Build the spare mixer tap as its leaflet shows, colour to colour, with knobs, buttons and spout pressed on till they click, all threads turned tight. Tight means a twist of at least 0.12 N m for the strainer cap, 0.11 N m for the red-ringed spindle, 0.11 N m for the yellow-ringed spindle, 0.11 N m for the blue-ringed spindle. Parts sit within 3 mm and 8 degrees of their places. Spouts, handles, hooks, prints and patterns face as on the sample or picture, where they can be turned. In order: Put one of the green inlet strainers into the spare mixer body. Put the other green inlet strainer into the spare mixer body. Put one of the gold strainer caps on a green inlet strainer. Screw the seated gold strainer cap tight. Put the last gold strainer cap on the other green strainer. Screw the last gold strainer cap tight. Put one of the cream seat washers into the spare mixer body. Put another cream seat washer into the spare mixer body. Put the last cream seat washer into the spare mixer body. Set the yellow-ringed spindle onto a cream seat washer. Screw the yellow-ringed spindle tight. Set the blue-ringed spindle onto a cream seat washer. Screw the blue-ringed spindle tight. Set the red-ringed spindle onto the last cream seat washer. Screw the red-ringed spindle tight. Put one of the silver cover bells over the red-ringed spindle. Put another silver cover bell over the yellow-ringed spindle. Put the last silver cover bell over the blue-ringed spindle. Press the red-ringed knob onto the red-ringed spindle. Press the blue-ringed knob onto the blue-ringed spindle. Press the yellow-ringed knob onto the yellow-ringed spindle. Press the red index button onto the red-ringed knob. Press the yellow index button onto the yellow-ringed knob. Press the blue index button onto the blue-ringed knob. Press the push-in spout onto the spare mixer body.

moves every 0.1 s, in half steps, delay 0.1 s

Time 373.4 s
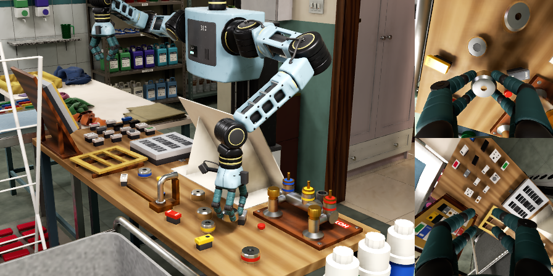C517 R400578768501600500597499475027t519478631i519522631m481522631r481478631e441555824 L514651571500600500548500588023t519519630i519480630m481480630r481520630e567551602

L548474500500482502500
L566464499500474502500e555484535
L591452498500466500500e571482551
L604444496500460500500
L615440497502458500500
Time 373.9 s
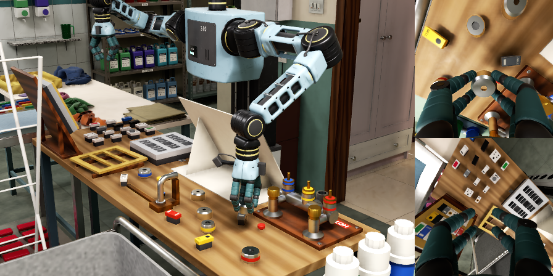C517 R400578768501600500597499475027t519478631i519522631m481522631r481478631e441555824 L526644570500600500533500595023t519519630i519480630m481480630r481520630e576548608

L619438497502456500500
L619438497502454500500
L619438497500454498500
L619440499500454498500e544480571
L619446499500456498500e537484568
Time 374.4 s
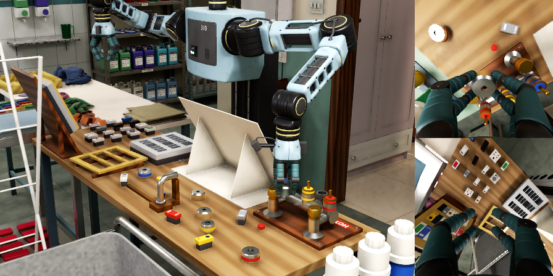C517 R400578768501600500597499475027t519478631i519522631m481522631r481478631e441555824 L552631569499600500500500600023t519519630i519480630m481480630r481520630e590542624

L615462501502456500500e530490561
L607478502500460500500
L589500505500466498500
L571514505500474498500
L547520504500484498500
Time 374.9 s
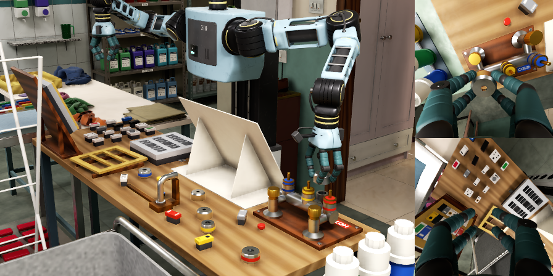C517 R400578768500600500597500475027t519478631i519522631m481522631r481478631e441555824 L574625570499600500470500595023t519519630i519480630m481480630r481520630e597539636

L525520503500490500500
L508512503
L502506502
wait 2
Lt499491497
hold
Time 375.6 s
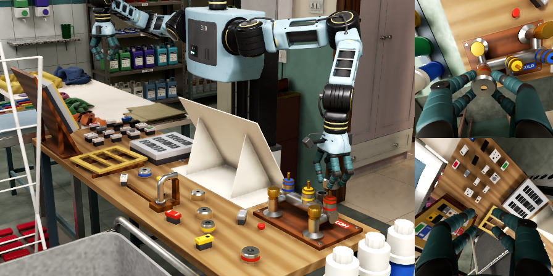C517 R400578768500600500597500475027t519478631i519522631m481522631r481478631e441555824 L579628570499600500464500593023t519519630i519480630m481480630r481520630e597540637

hold
L500504502
L500510502
L498524502
L498536500
L500542500e496518486
L500540500e496520486
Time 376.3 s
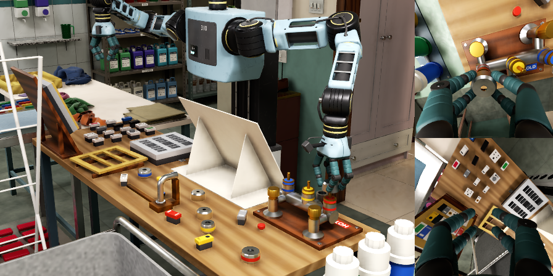C517 R400578768500600500597500475027t519478631i519522631m481522631r481478631e441555824 L579632570499600500464500593023t519520630i519480630m481480630r481520630e597541635

L500534500
L500528502
L500522502
L500518502
L500514502
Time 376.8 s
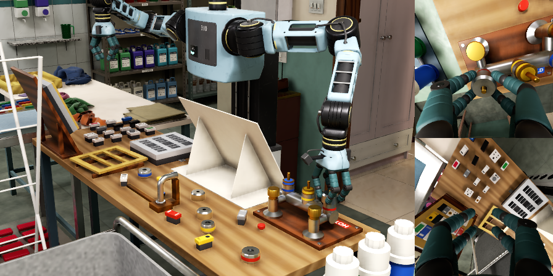C517 R400578768500600500597500475027t519478631i519522631m481522631r481478631e441555824 L579639570499600500464500593023t519520630i519480630m481480630r481520630e596544633

L500510500
hold
L500502502
hold
hold
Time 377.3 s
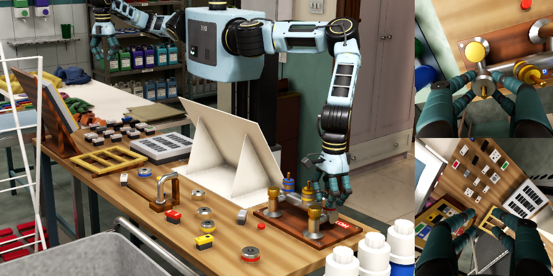C517 R400578768500600500597500475027t519478631i519522631m481522631r481478631e441555824 L579641570499600500464500593023t519520630i519480630m481480630r481520630e596545632

hold
Lt500493498i501512496m501513495r501487495
Lt500498500i500504499m500504499r500495499
Lt500501500i500499500m500499500r500501500
Lt500503500i500497500m500497500r500503500
Lt500505500i500495500m500495500r500505500
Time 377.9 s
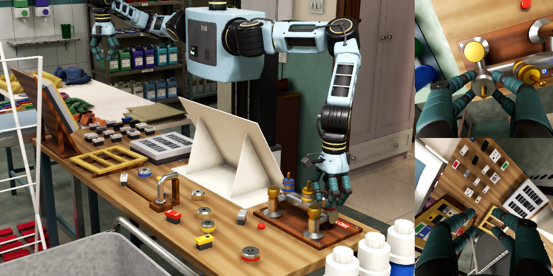C517 R400578768500600500597500475027t519478631i519522631m481522631r481478631e441555824 L579641570499600500464500593025t519520630i519479630m481479630r481521631e596544632

Lt500507500i500494500m500494500r500507500
Lt500506501i500493501m500493501
Lt500503501i500496501m500496501
L500498500
L500492500
